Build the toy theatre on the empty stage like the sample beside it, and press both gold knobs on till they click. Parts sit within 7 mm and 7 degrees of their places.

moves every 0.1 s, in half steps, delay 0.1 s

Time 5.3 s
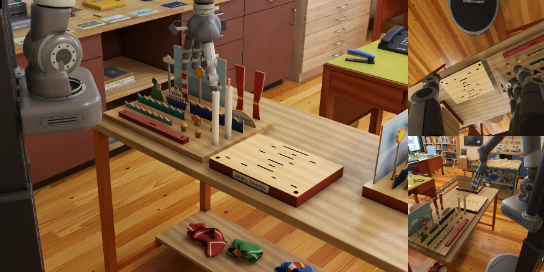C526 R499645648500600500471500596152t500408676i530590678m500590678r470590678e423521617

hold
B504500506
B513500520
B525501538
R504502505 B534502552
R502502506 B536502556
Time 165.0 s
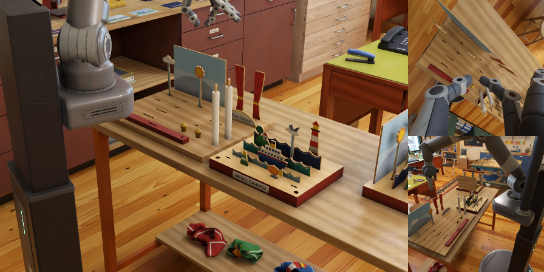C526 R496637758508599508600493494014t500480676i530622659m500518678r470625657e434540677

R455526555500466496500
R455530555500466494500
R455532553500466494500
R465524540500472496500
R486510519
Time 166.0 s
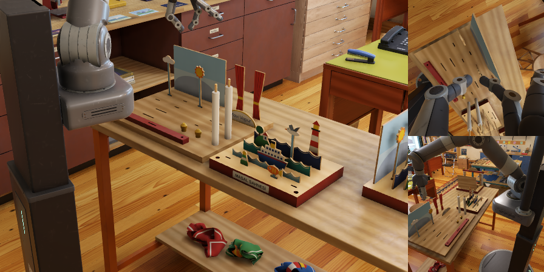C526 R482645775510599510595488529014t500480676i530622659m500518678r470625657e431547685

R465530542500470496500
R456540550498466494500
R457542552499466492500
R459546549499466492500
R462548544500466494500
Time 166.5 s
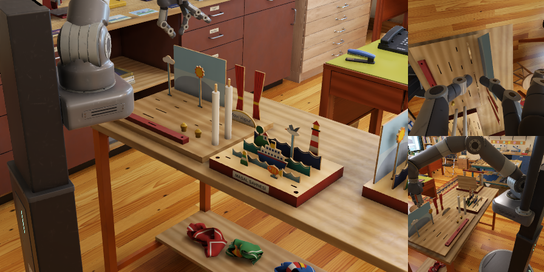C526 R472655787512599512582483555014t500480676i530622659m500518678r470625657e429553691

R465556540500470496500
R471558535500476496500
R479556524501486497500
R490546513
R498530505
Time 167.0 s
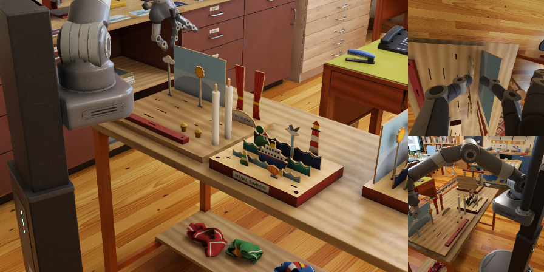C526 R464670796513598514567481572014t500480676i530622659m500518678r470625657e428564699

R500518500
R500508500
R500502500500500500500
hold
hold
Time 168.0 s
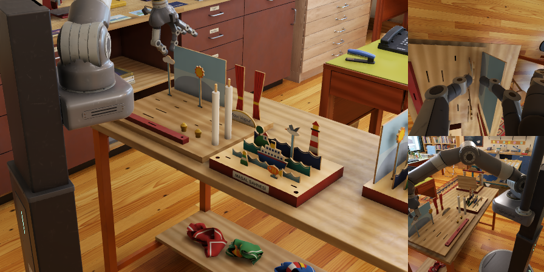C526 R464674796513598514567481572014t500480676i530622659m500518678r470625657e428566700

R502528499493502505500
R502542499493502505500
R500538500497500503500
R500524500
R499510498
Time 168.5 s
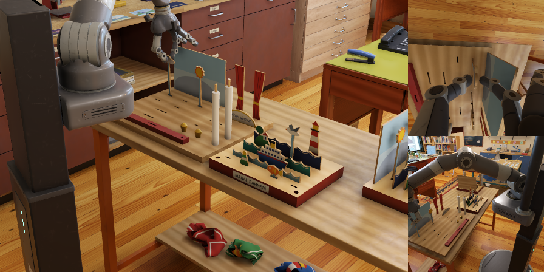C526 R464681796509599509568488572014t500480676i530622659m500518678r470625657e431573704

hold
R500500500
Rt500504500i500502498m500495500
Rt500505500
Rt500505500m500494500
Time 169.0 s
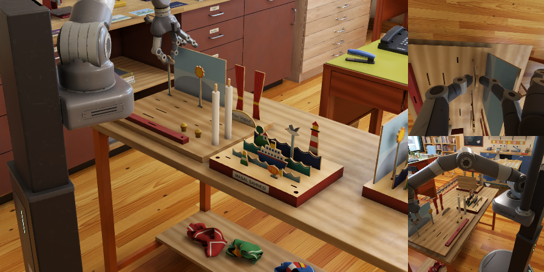C526 R464683796509599509568487572013t500480676i530622659m500517678r470625657e431574704

Rt500505500i500503497m500494500
Rt500505500m500494500
Rt500502500m500498500
Rt500511495i500502498m500482491r500497502
Rt500521488i500498501m500466479r500494505
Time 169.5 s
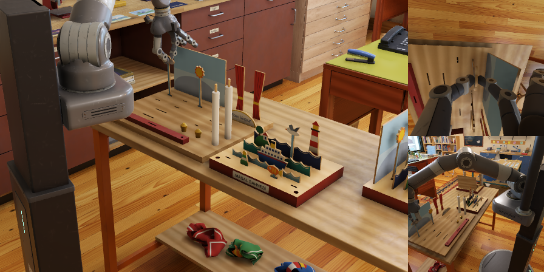C526 R464683796509599509568487572002t500486676i530621660m500511679r470625657e431574704

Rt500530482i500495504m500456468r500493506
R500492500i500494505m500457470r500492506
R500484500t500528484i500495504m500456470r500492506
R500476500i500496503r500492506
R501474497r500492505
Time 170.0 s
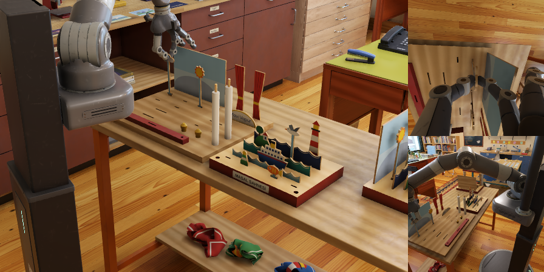C526 R464680796509599509568487572000t500488675i530612668m500509678r470614666e431573703

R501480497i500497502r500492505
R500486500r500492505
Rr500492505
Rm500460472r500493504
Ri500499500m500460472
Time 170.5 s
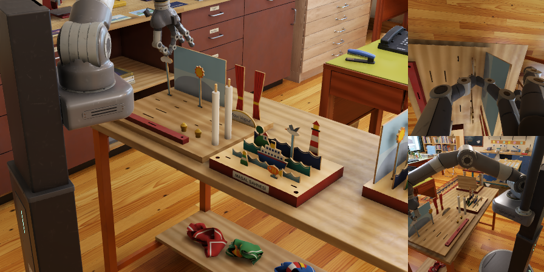C526 R464676796509599509568487572000t500490674i530608670m500506676r470603673e431571702

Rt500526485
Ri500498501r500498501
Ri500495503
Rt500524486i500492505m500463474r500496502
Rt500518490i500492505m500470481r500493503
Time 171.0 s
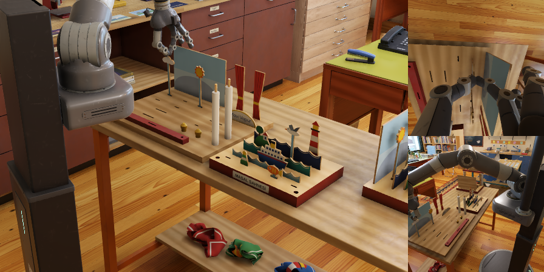C526 R464676796509599509568487572000t500490674i530604672m500506676r470598676e431571702

Rt500512493i500491504m500478487r500491504
Rt500506496i500493503m500486493r500491504
Rt500501498i500494503m500496497r500492503
Rt500496500i500497501m500503500r500499500
Ri500504497r500508496
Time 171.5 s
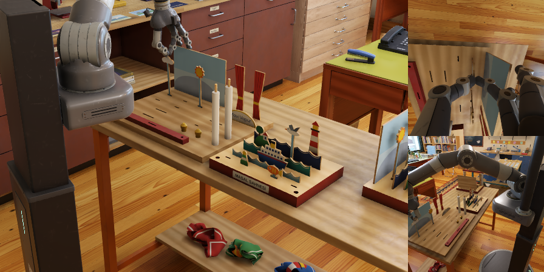C526 R464676796509599509568487572000t500488674i530593678m500506676r470587680e431571702

Ri500510494m500502501r500516492
Rt500497501i500533479m500502502r500536477
Rt500498502m500501502r500531480
Rm500499501
Rt500500501
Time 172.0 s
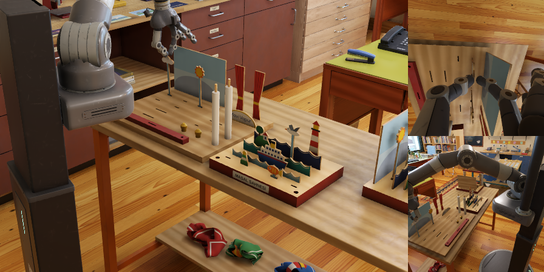C526 R464676796509599509568487572003t500483675i530621660m500510678r470621660e431571702

Rt500502500m500498500
Rt500503500
Rt500503500
Rt500503500m500499500
Rt500504500
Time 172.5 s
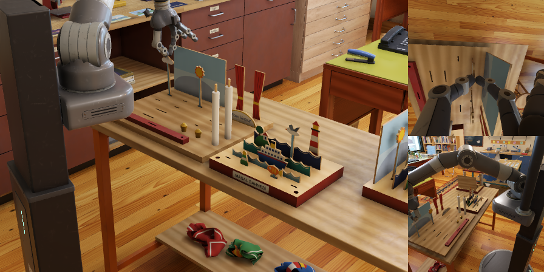C526 R464676796509599509568487572000t500486676i530624657m500508678r470624657e431571702

Rt500504500m500498499
Rt500502500
Rt500511495i500497502m500480490r500497503
Rt500505497i500493506m500488495r500493506
Rt500502499m500494498
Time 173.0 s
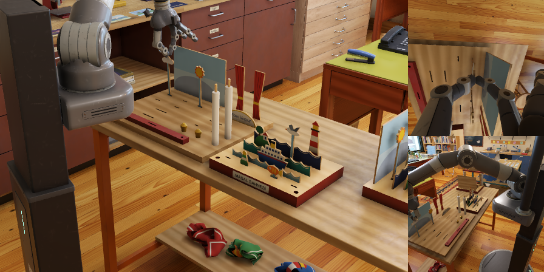C526 R464676796509599509568487572000t500489675i530622659m500507678r470623658e431571702

Rt500497499i500498502m500501499r500497502
Rt500490500i500503497m500511500r500503497
Rt500486500i500506495m500517500r500507494
Rm500516501
hold
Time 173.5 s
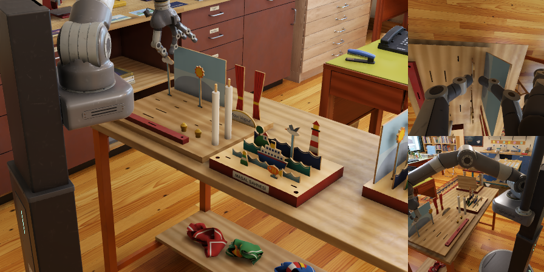C526 R464676796509599509568487572017t500478675i530623658m500519678r470622659e431571702

Rm500504500
Rt500499500m500501500
Rm500499500
R503506501
R503514503
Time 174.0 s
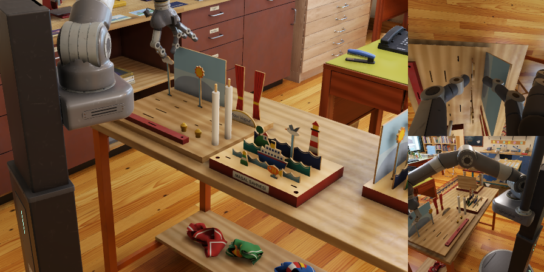C526 R464676796509599509568487572028t500474676i530625657m500525678r470624657e431571702

R503522501e495516509
R500528500
R500524500
R500514500
hold
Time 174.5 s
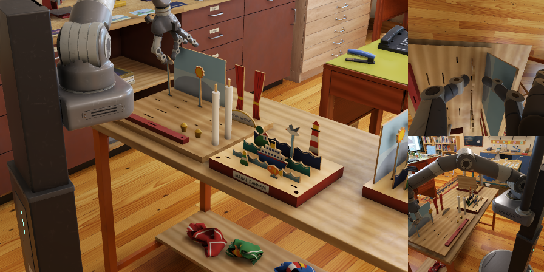C526 R465683797509599509568487572027t500474676i530625657m500524678r470624657e430575704

hold
hold
Rt500504500m500495500
hold
Rt500504500m500494500
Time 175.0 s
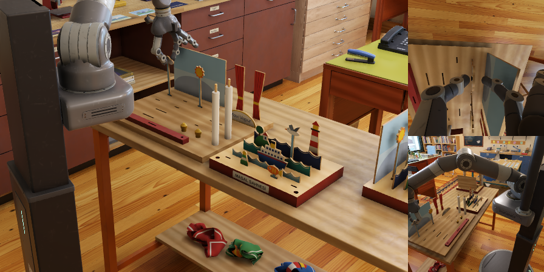C526 R465683797509599509568487572025t500474676i530625657m500523678r470624657e430575704

Rt500504500m500494500
Rt500504500m500494500
Rt500504501m500494500
Rt500504500m500494499
Rt500505500m500494500
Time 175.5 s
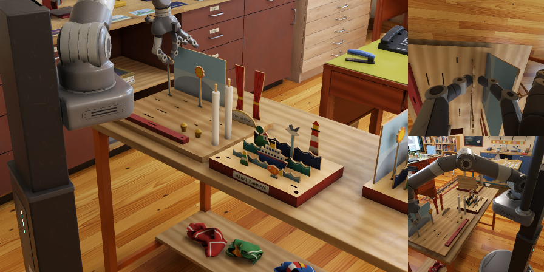C526 R465683797509599509568487572009t500481676i530625657m500513678r470624657e430575704

Rt500505500m500495500
Rt500505500m500496500
Rt500505498m500491496r500499501
Rt500516492i500496503m500474485r500494505
Rt500526485i500493506m500460472r500493506
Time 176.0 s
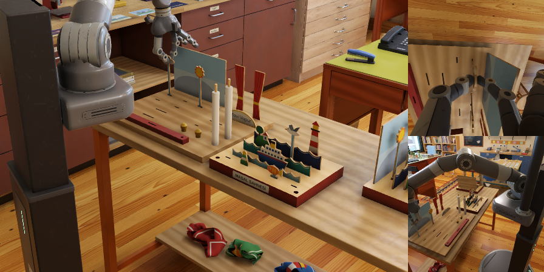C526 R465683797509599509568487572001t500485676i530625657m500509679r470624657e430575704

Rt500529483i500492506m500457469r500492506
R500496500t500528484i500492506m500457470r500492506
R500490500i500492506r500492506
R500482500i500492505r500492505
R500474500i500492505r500492505
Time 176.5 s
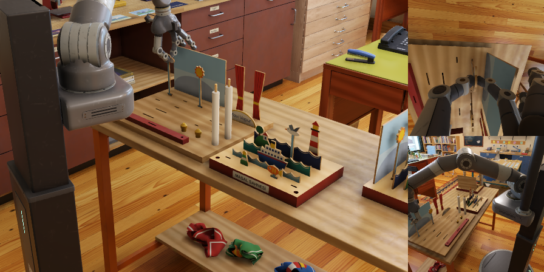C526 R465682797509599509568487572000t500487675i530613667m500508677r470612667e430575704

R500474500i500492505r500492505
R500480500i500492505r500492505
R499490498i500492505r500492504
Ri500493503r500493503
Ri500496502r500494503
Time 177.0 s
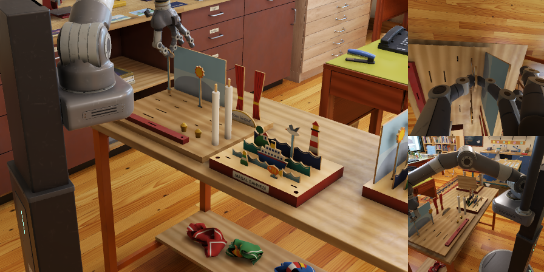C526 R465677797509599509568487572000t500487675i530601674m500508677r470601674e430572703

hold
Ri500497501
R505496496
R510490487
R519480473
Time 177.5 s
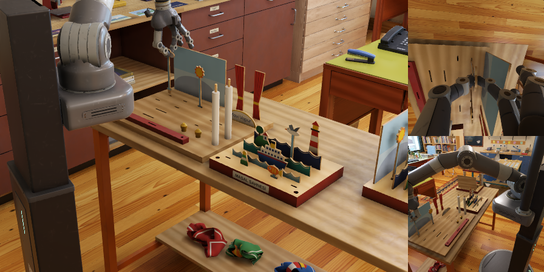C526 R465676796509599509568487572000t500487675i530594676m500508677r470595676e430572703

R529472454
R540466438
R550462428
R554460422
R554460420
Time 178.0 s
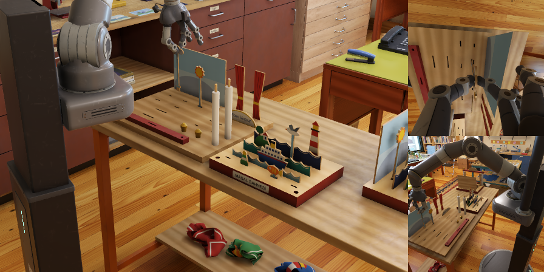C526 R476668781509599510568487572000t500487675i530594676m500508677r470595676e433558694

R556464419
R557468416
R558472416
R560476415
R561484417498500501500
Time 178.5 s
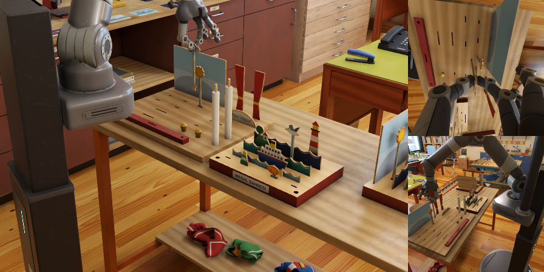C526 R492659758509599510568487572000t500487675i530594676m500508677r470595676e439543679

R561492417
R563500416
R566506417498500501500
R566510417496500502500e526492479
R566510419e524494479
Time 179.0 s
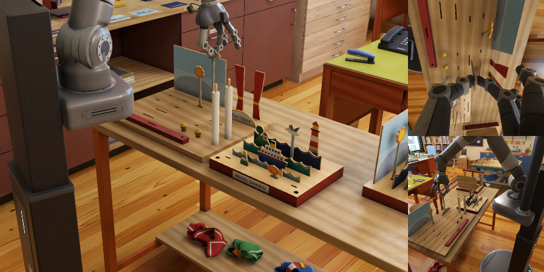C526 R509658735508599509568488572000t500487675i530594676m500508677r470595676e446537668

R568510423
R569510420
R569512420
R570514422
R570514422
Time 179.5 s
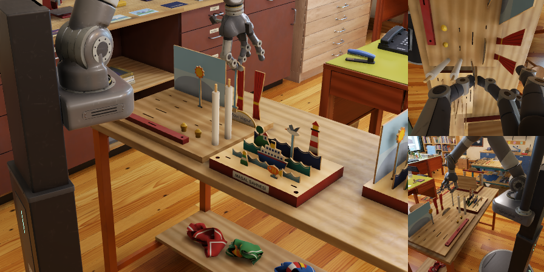C526 R529661713508599508568489572000t500487675i530594676m500508677r470595676e455536661

R570514422
R568514423
R568514423
R570514422
R569514420
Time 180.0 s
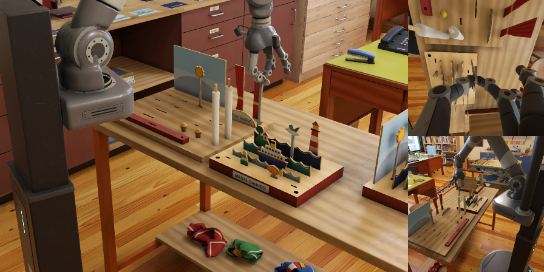C526 R548665691507599508568489572000t500487675i530594676m500508677r470595676e467539655

R567516421
R568514423
R562514429e542524481
R555514439e536522483
R543512452e530520483
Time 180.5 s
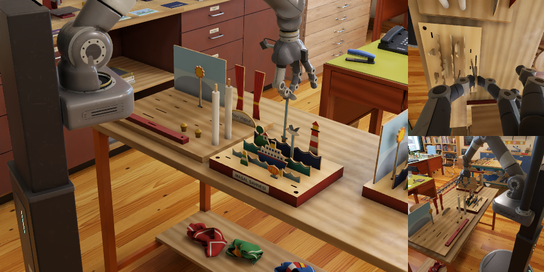C526 R567669670507599508568489572000t500487675i530594676m500508677r470595676e480545648

R531508464e521514487
R519508477
R507512491
R502512499
R501508502
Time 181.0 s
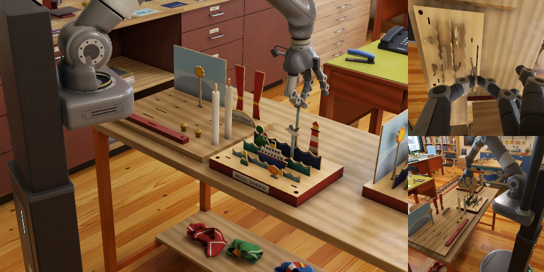C526 R573673663508599508568489572000t500487675i530594676m500508677r470595676e486549645

hold
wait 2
R498502501
R498506501
R498514501
R498522501
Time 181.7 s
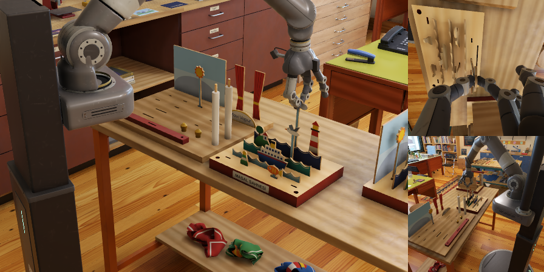C526 R573674664508599508568489572000t500487675i530594676m500508677r470595676e487549646

R500526500
R500524500
R500514500
R500508500
hold
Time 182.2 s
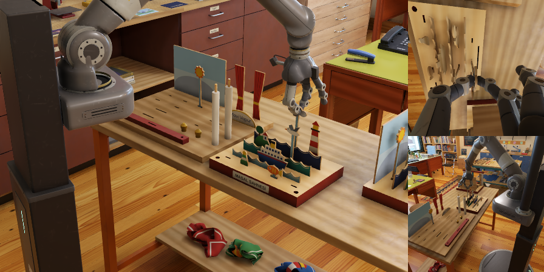C526 R573680664508599508568489572000t500487675i530594676m500508677r470595676e489552646

hold
Rt500521490m500465479
Rt500507497m500487494
Rt500499500m500501500
Rt500498500m500502500
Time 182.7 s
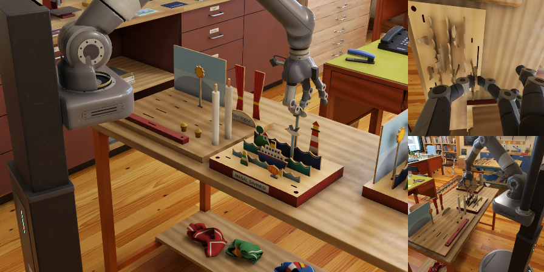C526 R573680664508599508568489572000t500486675i530594676m500508677r470595676e489552646

Rt500497500m500502500
Rt500496500m500502500
Rm500502500
Ri500504498m500504500r500504498
Rt500500501i500516492m500504500r500516491
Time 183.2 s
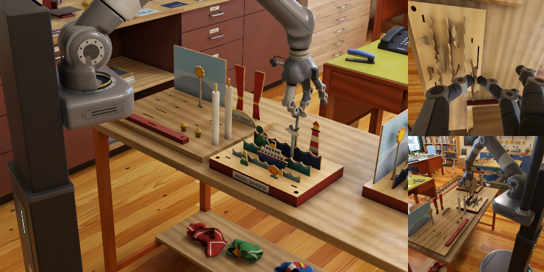C526 R573680664508599508568489572007t500482675i530594676m500512678r470595676e489552646

Ri500520489m500504500r500517491
R500498500t500500501i500519488r500516490
R499490498i500514490r500514489
R497480499i500510492r500511491
R497472499i500506494r500509493
